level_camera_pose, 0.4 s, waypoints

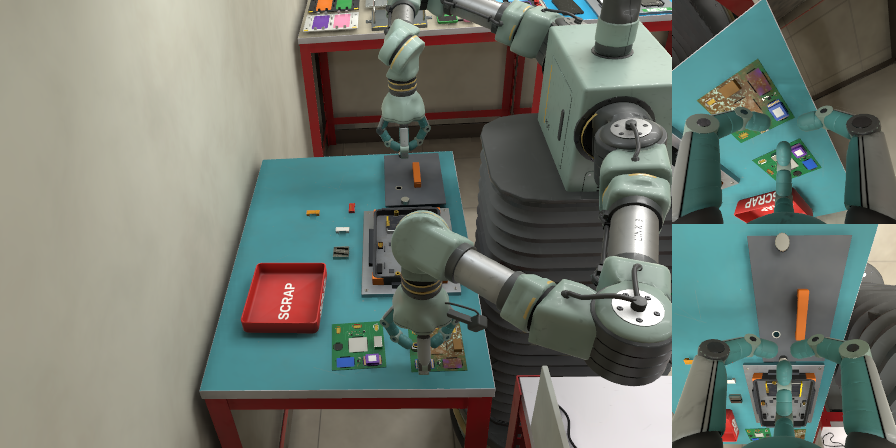R 89 730 1173, 0 100 0, 84 0 -55, 17, tips 0 -16 133, 14 9 133, -14 9 132. L 70 785 647, 0 100 0, -3 0 -100, 33, tips 0 25 133, 21 -13 133, -21 -12 133. Base. Camera 825, -5 62 78, 100 9 0
R522682543500600500584500445017t500500500i500500500m500500500 L518696412500600500497500400033t500500500i500500500m500500500 B500500500

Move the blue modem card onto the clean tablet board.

Ri501500500 L519705411500600500497500400033t500499499
